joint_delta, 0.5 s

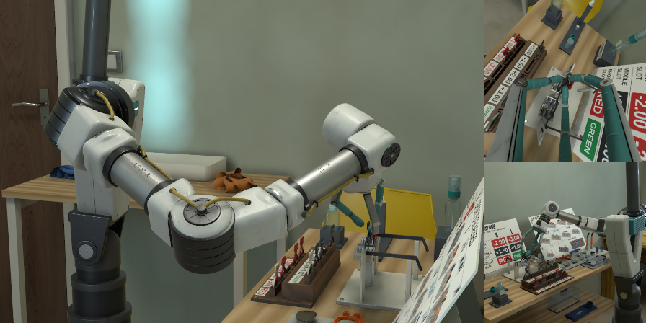R joints 65 39 -50 95 -91 76 -127, 591 10 936, 14 63 -76, 99 -16 5, 17, tips 0 -15 199, 14 8 199, -13 7 198. Torso joints 279. Camera 579 -1544 1348, -16 97 -18, 99 16 0

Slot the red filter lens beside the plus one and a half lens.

R508524514520520517506505t500499501i500501500m495502502
